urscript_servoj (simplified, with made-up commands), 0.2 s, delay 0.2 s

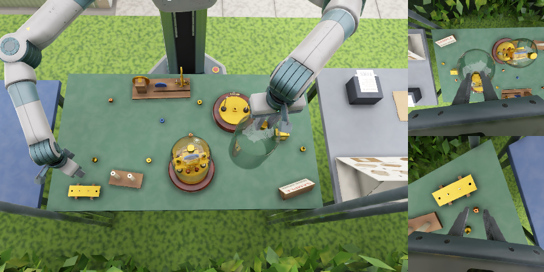R joints 72 55 -84 70 -97 78 -123, 665 -513 42, 0 0 -100, -66 -75 0, 40. L joints 113 24 -98 72 109 -98 48, 698 157 398, 0 0 -100, 0 -100 0, 25. Torso joints 737. Base. Camera 987 -85 1189, -33 8 -94, 14 99 3
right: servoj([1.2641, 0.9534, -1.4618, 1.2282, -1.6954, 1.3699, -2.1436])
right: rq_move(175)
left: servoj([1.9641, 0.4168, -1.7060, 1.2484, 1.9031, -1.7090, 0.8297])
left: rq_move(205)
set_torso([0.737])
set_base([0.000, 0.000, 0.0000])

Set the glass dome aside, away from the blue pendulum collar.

right: servoj([1.2639, 0.9549, -1.4617, 1.2305, -1.6952, 1.3697, -2.1428])
left: servoj([1.8497, 0.4223, -1.7428, 1.2623, 1.8233, -1.5933, 0.8207])
left: rq_move(225)
set_base([0.000, 0.000, -0.0005])
